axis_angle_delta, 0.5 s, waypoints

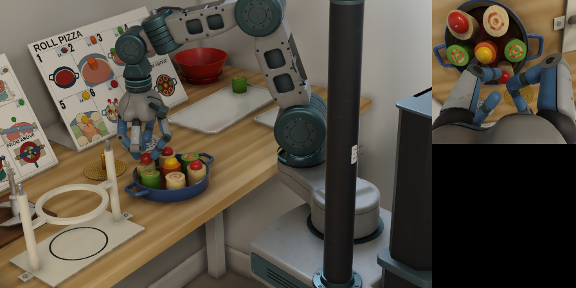R 506 182 78, 0 0 -100, 75 66 0, 20, tips 0 -19 157, 21 0 125, 0 20 159, -21 0 125. Camera -734 980 812, 70 -57 -44, -65 -76 -5

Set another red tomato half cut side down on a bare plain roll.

position: 0.0 0.0 -0.6; rotation: 0.62 -0.74 0.28 0.1; gripper: 0.5; thumb: 0.0 0.7 -0.3; index: 0.0 0.0 0.0; middle: 0.0 -1.3 -0.6; ring: 0.0 0.0 0.0
